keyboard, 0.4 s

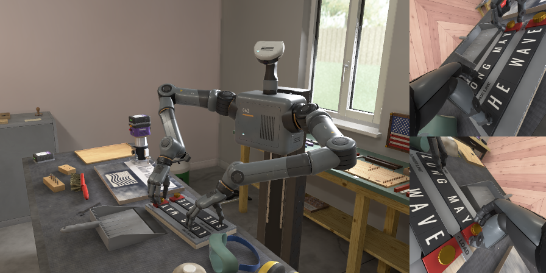R -175 623 1308, 0 100 0, -45 0 -90, 37, tips 17 20 123, 26 73 124, 6 73 124, -13 41 67. L 8 630 1126, -2 100 -1, 99 2 16, 96, tips 17 9 122, 29 -106 123, 6 -107 124, -18 -107 121. Base. Camera 674, 0 27 96, 100 -1 0

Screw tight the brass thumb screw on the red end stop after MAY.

R> x13 thumb 0 6 0 index -1 -7 0 middle 0 -9 0
